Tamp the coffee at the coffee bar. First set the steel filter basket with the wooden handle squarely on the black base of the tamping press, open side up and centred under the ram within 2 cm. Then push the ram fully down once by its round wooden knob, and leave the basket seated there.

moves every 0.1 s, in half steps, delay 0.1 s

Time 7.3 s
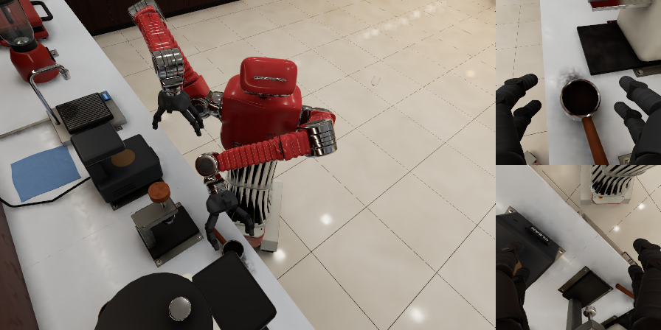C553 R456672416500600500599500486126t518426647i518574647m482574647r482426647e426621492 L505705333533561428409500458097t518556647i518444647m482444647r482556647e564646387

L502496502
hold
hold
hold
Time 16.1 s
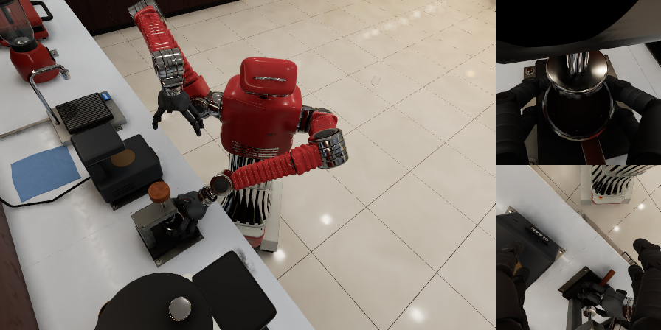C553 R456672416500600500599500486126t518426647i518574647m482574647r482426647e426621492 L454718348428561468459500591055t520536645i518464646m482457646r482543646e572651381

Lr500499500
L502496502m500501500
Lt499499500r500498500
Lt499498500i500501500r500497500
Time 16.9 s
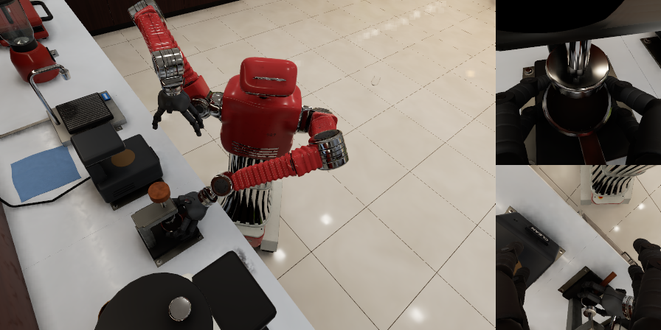C553 R456672416500600500599500486126t518426647i518574647m482574647r482426647e426621492 L454718348427560468459500591060t519538645i518462646m482456646r482541646e572651381

Lt500515501i500486500m500489500r500511500
Lt500508501i500492500m500493500
L500496500m500498500
L500494500m500501500
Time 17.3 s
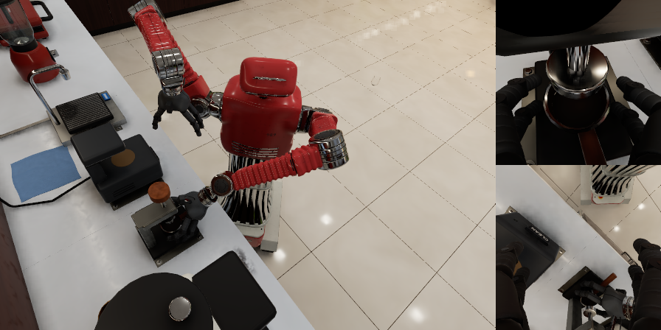C553 R456672416500600500599500486126t518426647i518574647m482574647r482426647e426621492 L454718348427560468459500591090t518554646i518447646m482445646r482552646e572651381

L500492502m500502500
hold
hold
hold
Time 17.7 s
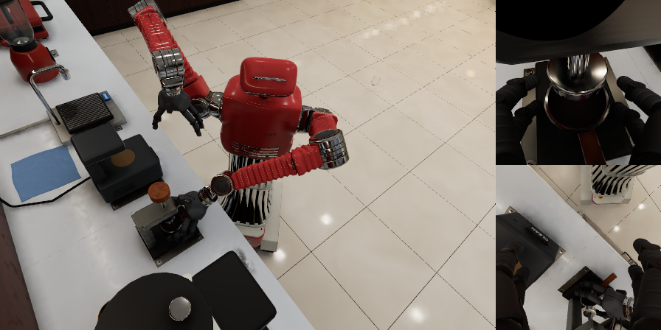C553 R456672416500600500599500486126t518426647i518574647m482574647r482426647e426621492 L454717348427560468459500591090t518553647i518447646m482446646r482553646e572650381

L518484508t500497500i500504500m500504500r500496500
L534470515t500493500i500508500m500507500r500493500
L546450521t500490500i500511500m500510500r500489500
L550434525t500490500i500512500m500511500r500488500
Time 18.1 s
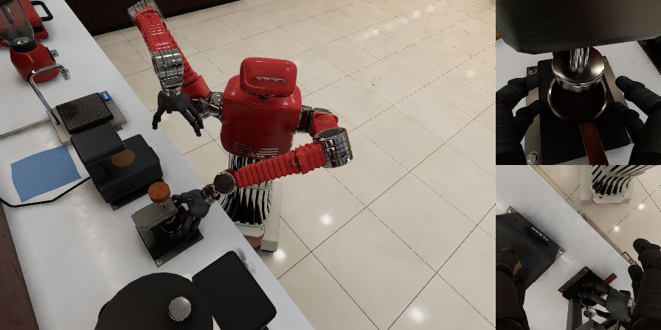C553 R456672416500600500599500486126t518426647i518574647m482574647r482426647e426621492 L459713350427560468459500591081t518549647i518452646m482451646r482549646e579646382

L546418523500500498500t500493500i500512500m500512500r500488500
L540406519t500495500i500512500m500512500r500488500e551456531
L530400513502498496500t500496500i500512500m500512500r500488500e542468525
L520396510502496494500t500493500i500512500m500512500r500488500
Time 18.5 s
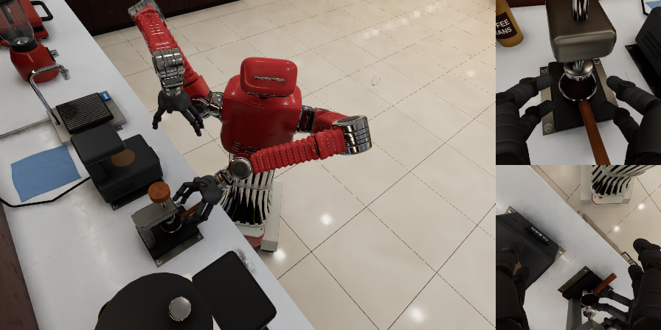C553 R456672416500600500599500486126t518426647i518574647m482574647r482426647e426621492 L469693354428561467459500591055t518539647i518468646m482466646r482533646e590638388

L512390506504496494500t500491500i500512500m500512500r500488500
L504390504504494492500t500489500i500512500m500512500r500488500
L496394498504492490500t500489500i500510500m500512500r500489500
L486394494504492490500t500489500i500505500m500505500r500495500
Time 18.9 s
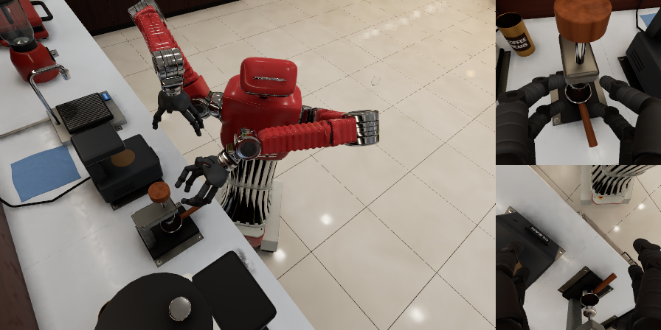C553 R456672416500600500599500486126t518426647i518574647m482574647r482426647e426621492 L470671354433566466455500589030t518527647i518481646m482480647r482519647e590634391

L476406490504492492500t500489500i500504500m500505500r500496500e444482519
L468420487504492492500t500497499i500505499m500505499r500495499e430486521
L460436485504494492500t500489496i500519493m500520493r500481493e420494517
L456452483504494492500t500498500i500500501m500501500r500499500
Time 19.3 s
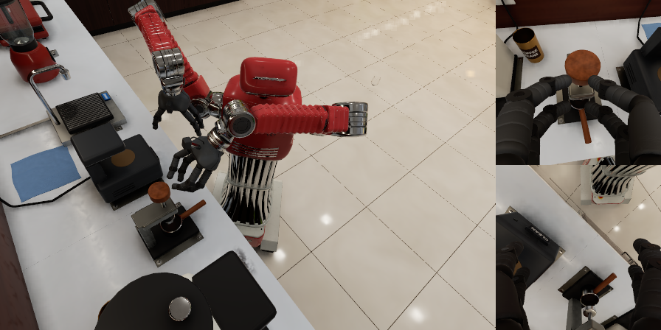C553 R456672416500600500599500486126t518426647i518574647m482574647r482426647e426621492 L464655351439571465451500587012t518517645i518489645m482489645r482511645e576632395

L456468481502494494500t500496499i500504498m500504498r500496498
L458482481502494496500t500502502i500491503m500492503r500508503
L462494483
L468506487500498500500
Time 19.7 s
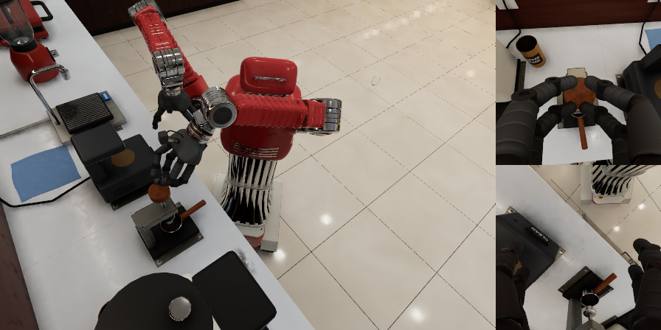C553 R456672416500600500599500486126t518426647i518574647m482574647r482426647e426621492 L455651348443574465448500585011t518515646i518488645m482487646r482512646e560635397

L478518490
L486526494
L492528498
L498528500
